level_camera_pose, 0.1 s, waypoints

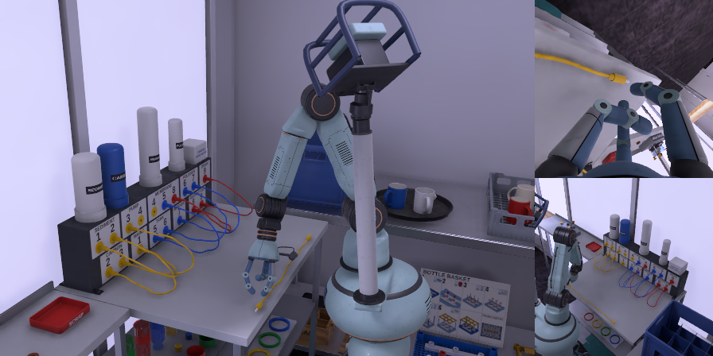R -4 835 1390, -12 88 -46, -32 -47 -82, 28, tips 0 28 102, 17 9 146, -17 9 146. Base. Camera 889, 1 33 94, 100 -2 0
R499709597488588454468453418028t500500500i500500500m500500500 B500500500

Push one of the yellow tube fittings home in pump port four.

R499715597488588454468453418028t500500499i499499499
